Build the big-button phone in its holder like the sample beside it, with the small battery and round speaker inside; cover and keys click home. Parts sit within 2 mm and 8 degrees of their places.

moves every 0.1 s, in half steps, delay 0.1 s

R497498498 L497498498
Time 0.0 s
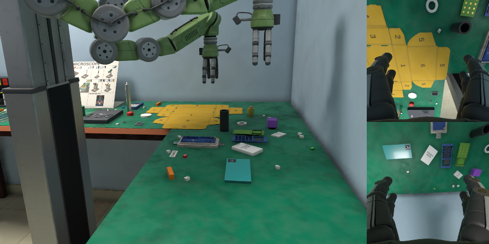C516 R565520500500600500520500598126t518426647i518574647m482574647r482426647e492476482 L532547596500600500480500402126t518574647i518426647m482426647r482574647e464512570

R497492498 L497492498
R497480498e503482500 L498478499e504482501
R496464499e503468500 L498462499e504468501
R496454499e502458501 L496456499e504460501
R494458498e501460498 L496462499e502462501
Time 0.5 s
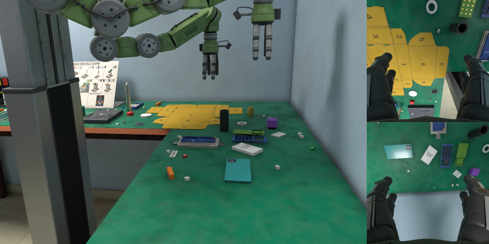C516 R565515500500600500520500598126t518426647i518574647m482574647r482426647e492473482 L533542596500600500480500402126t518574647i518426647m482426647r482574647e465508570

R495474496e501472498 L497474498e502472501
Le501488498
R497500498
hold
hold
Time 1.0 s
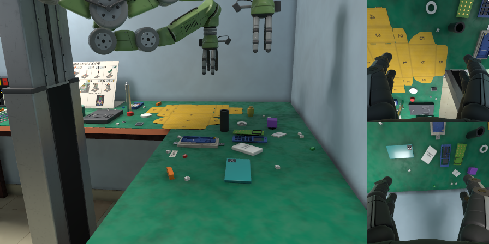C516 R565511500500600500520500598126t518426647i518574647m482574647r482426647e492467482 L532538595500600500480500402126t518574647i518426647m482426647r482574647e464503570

hold
hold
hold
hold
hold
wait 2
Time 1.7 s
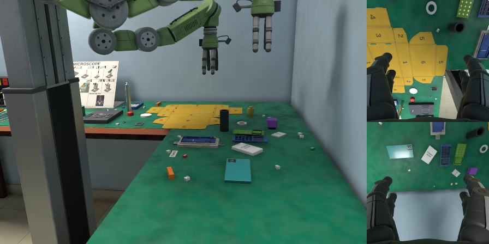C516 R565511500500600500520500598126t518426647i518574647m482574647r482426647e492467482 L532538595500600500480500402126t518574647i518426647m482426647r482574647e464502570

hold
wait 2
R487506471500506500500 L514510478502510501500t500495500i500505500m500505500r500495500
R476516441500512500500 L532524456502520504500t500489500i500511500m500511500r500489500
R464526413500520500500 L549538432503530507500t500488500i500512500m500512500r500488500
R457530395500524500500 L558546419503536510500t500491500i500511500m500511500r500489500
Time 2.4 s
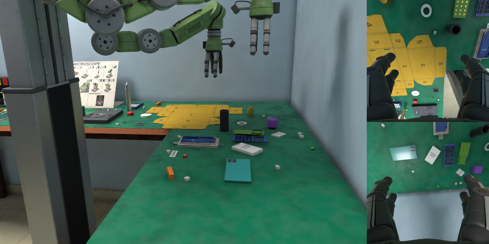C516 R562513492500600500526500597126t518426647i518574647m482574647r482426647e490470479 L537542590498600501471500404115t518566647i518434647m482434647r482566647e467504569

R453534387500526500500 L562550414504540508500t500494500i500511500m500511500r500489500e554508473
R450534388500526500500 L562550414505542506500t500495500i500511500m500511500r500489500e555496468
R445534391499526502500 L564550415505542506500t500495500i500511500m500511500r500489500
R444532393499526502500 L562550417505540506500t500493500i500511498m500511498r500489498
R443532395500526503500 L555544424505536504500t500492499i500511493m500511493r500489493
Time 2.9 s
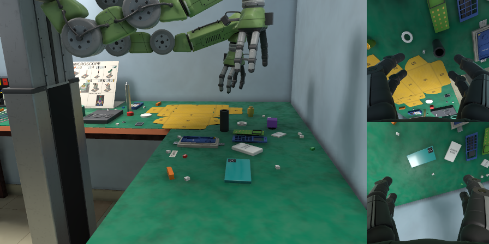C516 R550522464501600500548499588126t518426647i518574647m482574647r482426647e477483465 L554555568490599508438500421088t518555647i518451647m482451647r482549647e482505562

R440534395500526503500 L547538435503530502500t500492500i500512488m500512488r500488488
R437534396499526502500 L536528450504524501500t500491497i500505493m500505493r500495493
R436534397499526502500 L523518465503518500500t500491494i500504493m500504493r500496493
R435534399499526502500e453524466 L511508481t500491490
R433534402499526502500e455522470 L502502494t500495493
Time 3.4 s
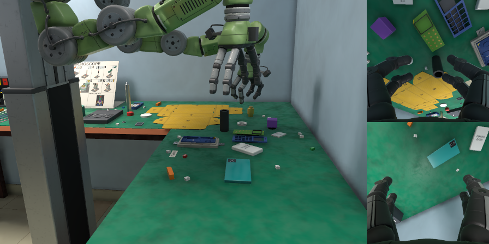C516 R535531437500600501567499574126t518426647i518574647m482574647r482426647e464493454 L564564555489598514422500437059t518540642i518465635m482465635r482535635e494506554

R430534405499526502500 Lt500496494
R429534407499526502500 Lt500497498i500501500m500501500r500499500
R429532407500524500500 Lt500495501i500509498m500509498r500491498
R426534407500524500500 Lt500501501i500501500m500501500r500500499
R422534409499526502500 Lt500499499i500501500m500501500r500499500
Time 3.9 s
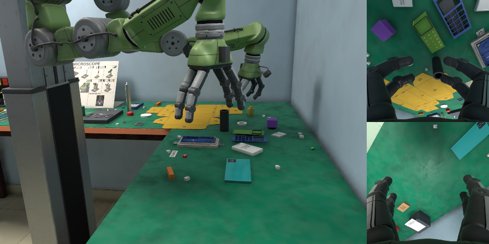C516 R517541411501600501582499557126t518426647i518574647m482574647r482426647e452500446 L564564554489599514422500437047t518533636i518470632m482470632r482530632e494507554

R422532414499526502500 Lt500501497i500495501m500495501r500504501
R429528424497522500500 Lr500503501
R438524436497518500500
R452518453499514502500 Li500499500m500499500
R466514468499510502500
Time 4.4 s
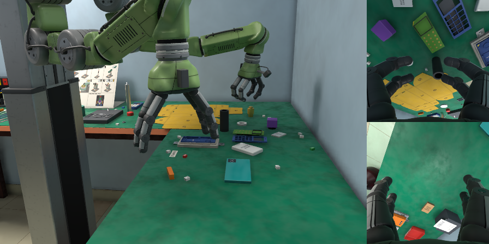C516 R499548391501600500592499539126t518426647i518574647m482574647r482426647e443506441 L564564554490599514422500437052t518534634i518466633m482466633r482534633e494507554

R482506484499506502500
hold
R497498500
R499498502
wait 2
R498498503 L496498502
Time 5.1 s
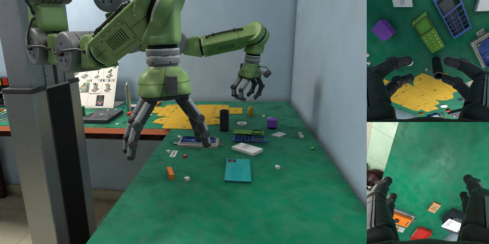C516 R496550388500600500593500536126t518426647i518574647m482574647r482426647e442507439 L565564554490599514422500437052t518534634i518466633m482466633r482534633e494507554

hold
hold
hold
B503499500
B511497501
R500498500 B522494503
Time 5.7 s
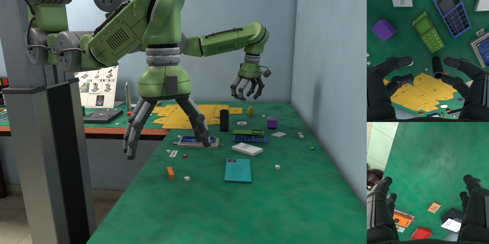C516 R496550388500600500593500536126t518426647i518574647m482574647r482426647e442507439 L565563554490599514422500437052t518534634i518466633m482466633r482534633e494507554

B534491504
B542489505
B547487505
B547487505
B545488505
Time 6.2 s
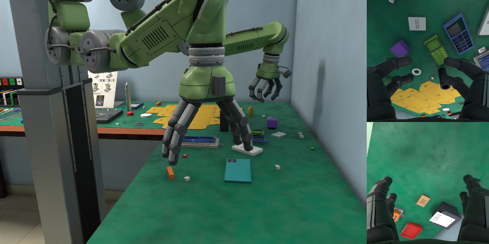C516 R517550380500600500593500538126t518426647i518574647m482574647r482426647e460507431 L583564547489598513423500436052t518534634i518466633m482466633r482534633e510507547

B539490504
B530492503
B519495502
hold
hold
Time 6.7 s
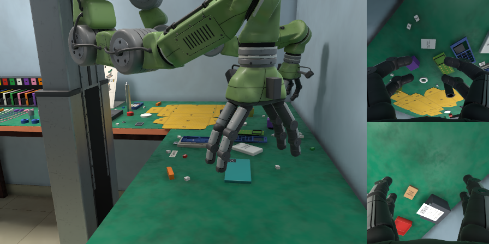C516 R534550373500600500592500539126t518426647i518574647m482574647r482426647e478507424 L598564542489598514424500435052t518534634i518466633m482466633r482534633e527507540

hold
hold
hold
L504502498
hold
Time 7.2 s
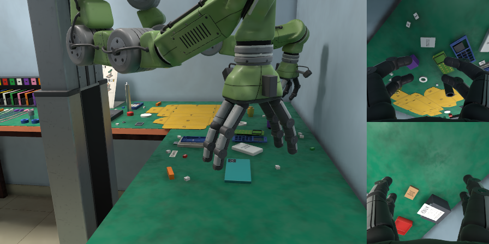C516 R533550374500600500592500539126t518426647i518574647m482574647r482426647e478507424 L597564542489599513424500435052t518534634i518466633m482466633r482534633e527507540

hold
hold
hold
hold
E490499
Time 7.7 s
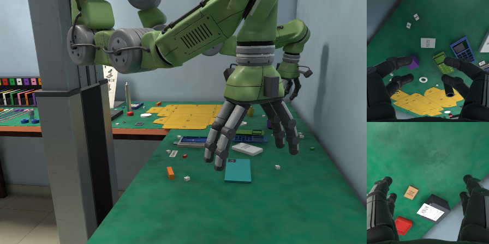C516 R533550374500600500592500539126t518426647i518574647m482574647r482426647e478507424 L597563542489599513424500435052t518534634i518466633m482466633r482534633e527507540

E466495
E432491
E399486
E377483
E370482
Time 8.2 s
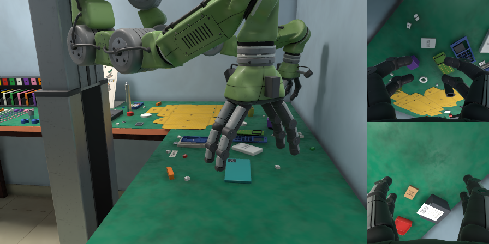C516 R533550374500600500592500539126t518426647i518574647m482574647r482426647e478507424 L597564542489599513424500435052t518534634i518466633m482466633r482534633e527507540

E381484
E408488
E444493
hold
hold
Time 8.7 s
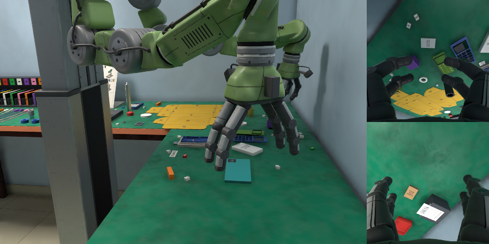C516 R533550374500600500592500539126t518426647i518574647m482574647r482426647e478507424 L597564542489599513424500435052t518534634i518466633m482466633r482534633e527507540

hold
hold
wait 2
L495526505
L490558510
L484590515
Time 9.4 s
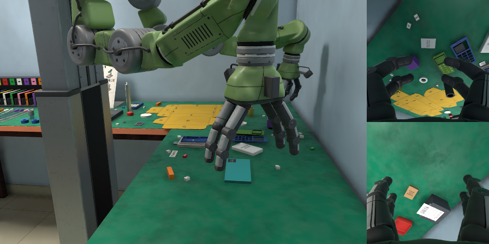C516 R533550374500600500592500539126t518426647i518574647m482574647r482426647e478507424 L597565542489599513424501435052t518534634i518466633m482466633r482534633e527508540

L485604517
L485602517
L486586515
L488564510
L491548508
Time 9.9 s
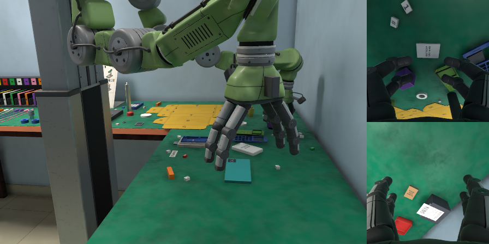C516 R533550374500600500592500539126t518426647i518574647m482574647r482426647e478507424 L594590546488598513424500435052t518534634i518466633m482466633r482534633e524518541

L495532505
L496524501
L498512500
L498504500
L498500500500500500500
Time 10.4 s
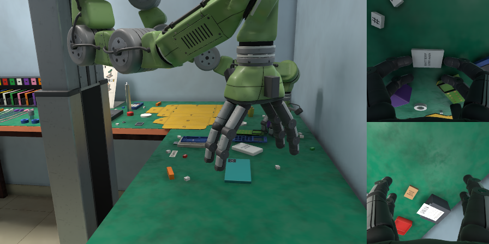C516 R533550374500600500592500539126t518426647i518574647m482574647r482426647e478507424 L593599547489598513424500435052t518534633i518466633m482466633r482534633e524520542

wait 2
Lt500497497i500503497m500503497r500497497
Lt500495497i500505497m500505497r500495497
Li500505498m500505498
Lt500502501i500500499m500504499r500496499
Lt500502502i500502500m500502500r500498500
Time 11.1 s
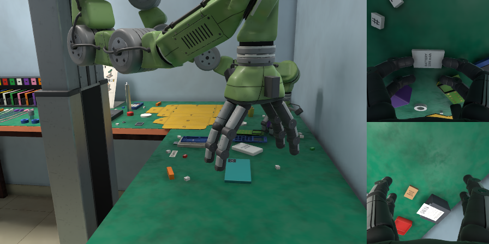C516 R533550374500600500592500539126t518426647i518574647m482574647r482426647e478507424 L593599547489598513424500435045t518530631i518470631m482471631r482530630e524520542

Lt500499500i500506498m500505498r500495498
L498496502t500496498i500507498m500505498r500495498
L498490502
L496482501500504500500t500495498i500507499m500503500r500497500
L489468496500518500500i500508498m500503500r500497500
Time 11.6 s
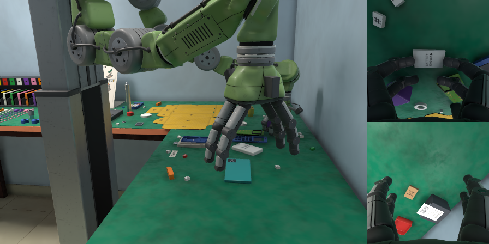C516 R533550374500600500592500539126t518426647i518574647m482574647r482426647e478507424 L593598547489598513424500435045t518532631i518471630m482476629r482524629e524520542

L477456494500536500500t500494497i500509497m500503499r500496499
L464444492500556500500t500493497i500511496m500504499r500496499e446524495
L456440492500572500500e438528495
L454440492500578502500
L456442492500578502500
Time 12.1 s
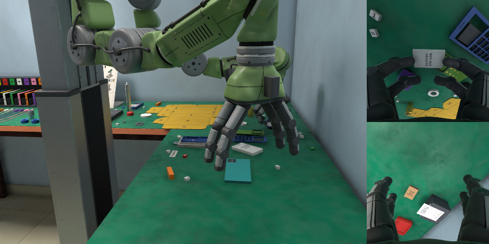C516 R533550374500600500592500539126t518426647i518574647m482574647r482426647e478507424 L585585545497599517403501476045t518531631i518471631m482481628r482519628e512524541

L460450491500570502500
L464460492500560502500
L473470495500546502500
L479478498500532502500
L488488500500516502500
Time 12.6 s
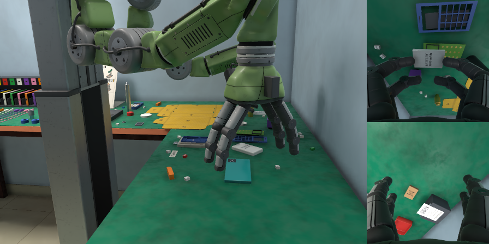C516 R533550374500600500592500539126t518426647i518574647m482574647r482426647e478507424 L577574543506598517404501529045t518531631i518471631m482481628r482519628e499527541

hold
hold
L500500502500500500500
hold
hold
hold
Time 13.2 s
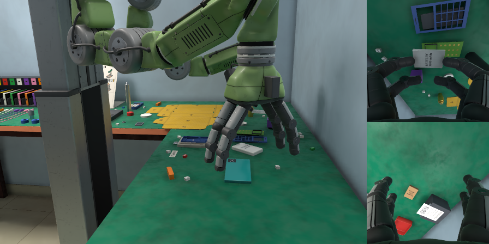C516 R533550374500600500592500539126t518426647i518574647m482574647r482426647e478507424 L576573543506598517406500534045t518531631i518471631m482481628r482519628e497528541

B495496502
L498498500 B487489506
B476480511
B468473515
Lt500494498i500512495 B460467518
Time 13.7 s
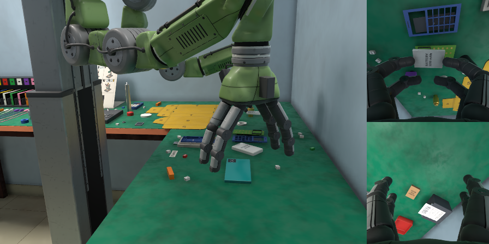C516 R530550372499600500591501541126t518426647i518574647m482574647r482426647e474507421 L568574542505599516405499531045t518531631i518471631m482481628r482519628e491527539

B455462520
B451459522
B450457523
B451458522
B453460521
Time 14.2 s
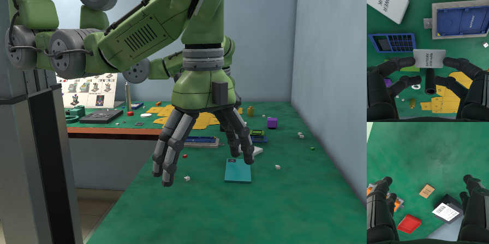C516 R510550362500600500588500548126t518426647i518574647m482574647r482426647e453507408 L536573534504598517403500524044t518532632i518472630m482481628r482519628e461527526

B457464520
B463469517
L500502504 B471476513
B480483509
B489491505
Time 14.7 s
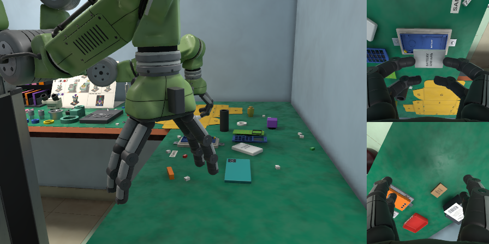C516 R496550353500600500585500553126t518426647i518574647m482574647r482426647e435507394 L511572526503598518402500518044t518532632i518472630m482481628r482519628e436527513

hold
hold
hold
hold
hold
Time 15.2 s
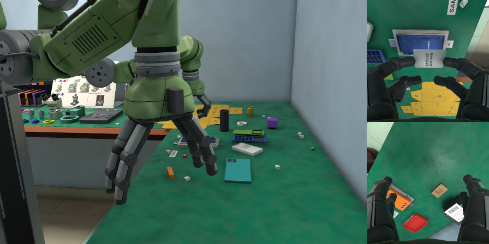C516 R497550353500600500584500554126t518426647i518574647m482574647r482426647e433507392 L510573527503598517402500517044t518532632i518472630m482481628r482519628e433527511

hold
hold
hold
hold
hold
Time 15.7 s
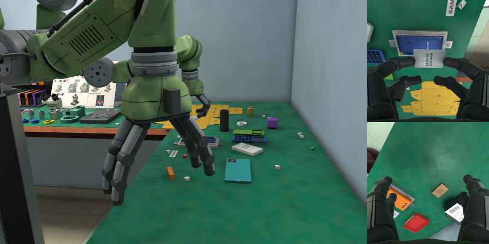C516 R496550352500600500585500553126t518426647i518574647m482574647r482426647e433507392 L510573526503598517402500517044t518532632i518472630m482481628r482519628e432527511

L496520506
L496544510
L496560512
L496560512
L496550510
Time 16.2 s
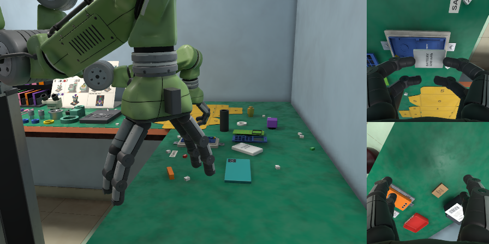C516 R496550352500600500585500553126t518426647i518574647m482574647r482426647e433507392 L509583528503598517402499517044t518532632i518472630m482481628r482519628e432530512

L498536508
L498518506
hold
hold
hold
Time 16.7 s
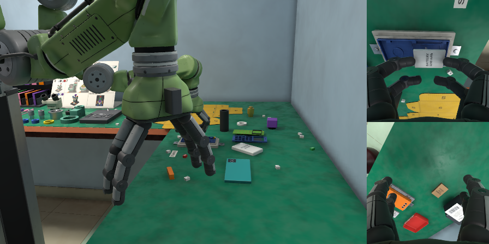C516 R496550352500600500585500553126t518426647i518574647m482574647r482426647e433507392 L509589529503598517402500517044t518532632i518472630m482481628r482519628e431533512

L504514500498498502500
L510528502
L508524502498500502500
L502512502
L496508500
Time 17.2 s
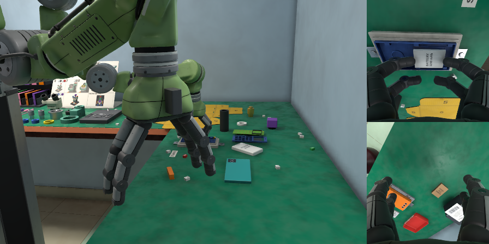C516 R496550352500600500585500553126t518426647i518574647m482574647r482426647e433507392 L511594530501599516401498517044t518532632i518472630m482481628r482519628e433533512

L496504500
L498502500
hold
hold
hold
Lt500496499i500506498
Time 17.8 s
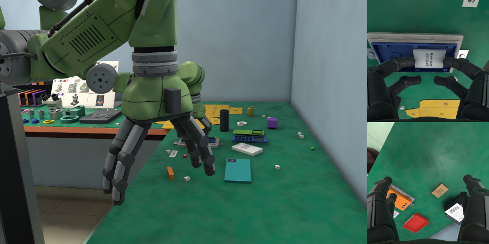C516 R496550352500600500585500553126t518426647i518574647m482574647r482426647e433507392 L511595530501599516401498517044t518532632i518472630m482481628r482519628e433533512

Lt500500499i500501500
Lt500501501i500499500m500499500r500501500
Lt500502503i500498500m500498500r500502500
Lt500502504i500497500m500497500r500503500
Lt500501501m500490502r500510502
hold
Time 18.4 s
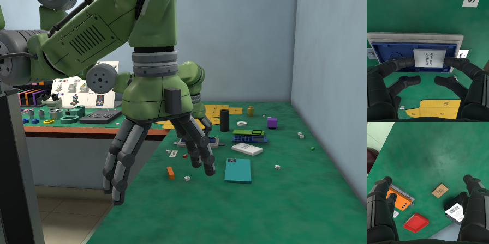C516 R496550352500600500585500553126t518426647i518574647m482574647r482426647e433507392 L511595530501599516401499517048t518534634i518470630m482480628r482521628e433533512

Lt500500499
L498494502
L498486500t500500499m500499500
L498486500t500499499m500499500r500501500
L498492500t500498497m500498500r500502500
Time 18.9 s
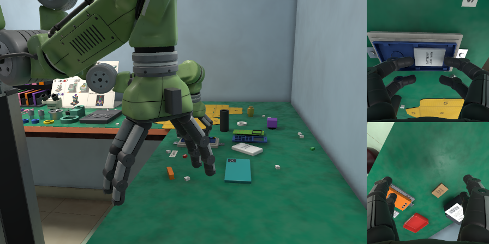C516 R496550352500600500585500553126t518426647i518574647m482574647r482426647e433507392 L511593530501599516401499517049t518534633i518469630m482471630r482529630e433533512

Lm500498501r500502501
hold
hold
Lt500496500i500505500m500505500r500495500
hold
Lt500496500i500505500m500505500r500495500
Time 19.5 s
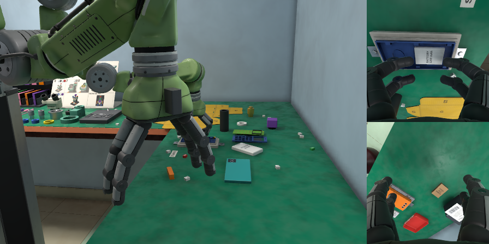C516 R496550352500600500585500553126t518426647i518574647m482574647r482426647e433507392 L511593530501599516401498517045t518531630i518470630m482470631r482530631e433532512

Li500501500m500501500r500499500
Lt500497499i500504499m500504498r500496498
Lt500499500i500500501m500501500r500499500
Li500503499m500504499r500496499
Lt500499501i500500501m500499501r500500501
L496504502t500499500
L496512502500500502500
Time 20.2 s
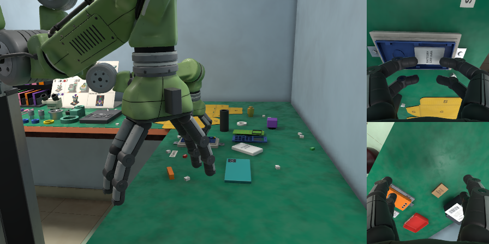C516 R496550352500600500585500553126t518426647i518574647m482574647r482426647e433507392 L511593530501599516401499517034t518526631i518476630m482477630r482524630e433532512

L494520502
L494522502r500501500
L492526502
L488532500i500499502
L488534500t500500502
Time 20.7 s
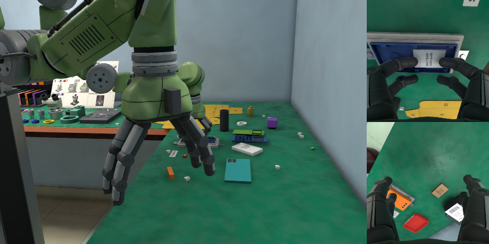C516 R496550352500600500585500553126t518426647i518574647m482574647r482426647e433507392 L511596530501599516401499517033t518525629i518476628m482475631r482525631e433533513

Li500499504
L490522500
L494502502t500500502i500500503m500503499r500497499
L498478502t500498501i500503501m500507498r500493498
L498454502t500496499i500507499m500509496r500491496
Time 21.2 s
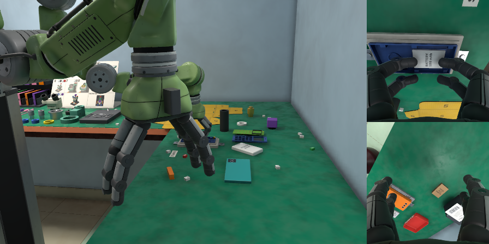C516 R496550352500600500585500553126t518426647i518574647m482574647r482426647e433507392 L510596530501599515401498517033t518524629i518476628m482475630r482525630e433533513

L498448500t500501501i500499501m500497501r500503501
L496470500i500497502
hold
hold
hold
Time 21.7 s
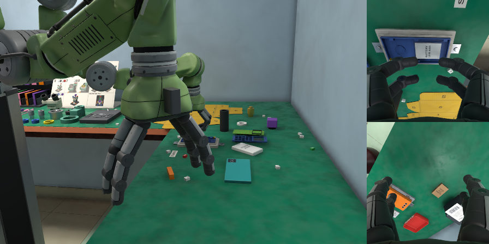C516 R495550352500600500585500553126t518426647i518574647m482574647r482426647e433507392 L510588530501599516401498517033t518525631i518476630m482476630r482524630e433531512

hold
hold
L496498504500498500500t500498500i500501500m500501500r500499500
L488494526500492500500t500494500i500505500m500505500r500495500
L476490554500484500500
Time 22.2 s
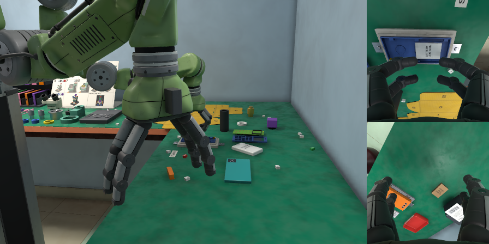C516 R496550352500600500585500553126t518426647i518574647m482574647r482426647e433507392 L510588530500599516401497517033t518525631i518475631m482475631r482525631e433531513

L465490584500474498500i500505500m500505500r500495500
L455494600500468498500t500502500i500501500m500501500r500499500
L445496606500464500500t500500499i500504498m500504498r500496498
L441496604502464500500t500499500i500501500m500501500r500499500
L435498601502462500500t500499499i500503499m500503499r500497499
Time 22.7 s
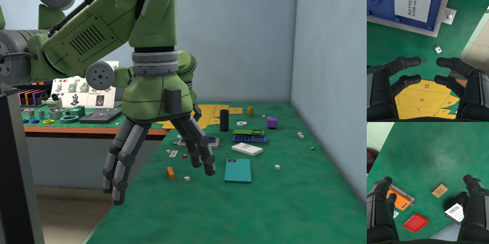C516 R496550352500600500585500553126t518426647i518574647m482574647r482426647e433507392 L501586551497599515400498493024t518521630i518481630m482480630r482519630e429531518

L431500597502462500500t500499501i500499501m500500501r500500501
L427498595502462500500t500499500i500502500m500502500r500498500
L421500591502462500500i500499501m500499501r500501501
L415500585502462500500
L411500579502462500500
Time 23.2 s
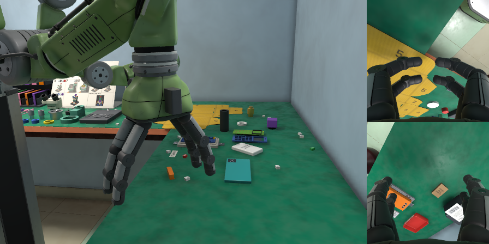C516 R496550352500600500585500553126t518426647i518574647m482574647r482426647e433507392 L482586577493599514409499459020t518519630i518483630m482483630r482517630e424531524

L407500575502462502500
L405500571502462502500e482506516
L401502565502462500500e480506516
L396502559502464500500e478504514
L394500555502464502500e478500512
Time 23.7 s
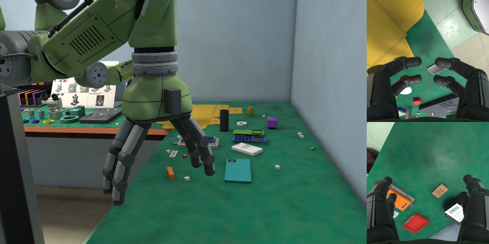C516 R496550353500600500585500553126t518426647i518574647m482574647r482426647e433508392 L458587596488599511428499430021t518519630i518482631m482482631r482518631e418531528

L394500549502464502500e480500514
L402500539502468502500e480500512
L414502529502474502500e482500510
L434502521502480502500e488502508
L454500514502486500500e492502506
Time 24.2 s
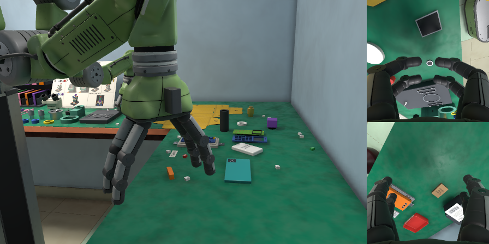C516 R496550353500600500585500553126t518426647i518574647m482574647r482426647e433507392 L432587608485599508452500412021t518519630i518482631m482482631r482518631e413531531

L476498508e496502504
L490498502500498500500
hold
hold
hold
hold
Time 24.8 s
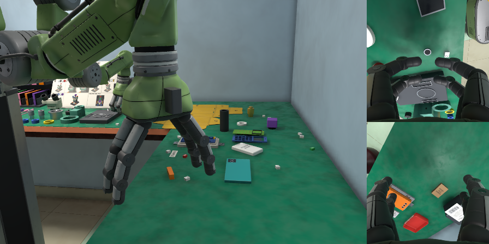C516 R496550353500600500585500553126t518426647i518574647m482574647r482426647e433508392 L425587610485599507458500409021t518519630i518482631m482482631r482518631e412532532

L492522504
L488544506502500502500
L486548506
L490536504
L492528502
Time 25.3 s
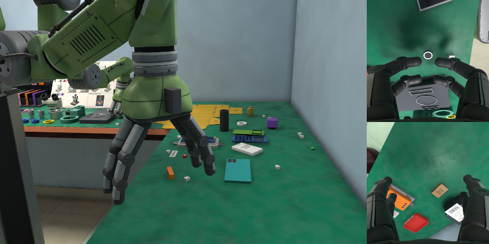C516 R496550353500600500585500553126t518426647i518574647m482574647r482426647e433508392 L423595611484598507458500409021t518519630i518482631m482482631r482518631e411533533

L496522500
L498514498
hold
hold
Lt500500501
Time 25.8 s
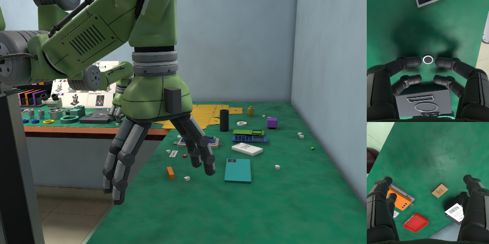C516 R496550353500600500585500553126t518426647i518574647m482574647r482426647e433508392 L423599611484598508458500409021t518519630i518482631m482482631r482518631e411535533

hold
hold
hold
L500500498
hold
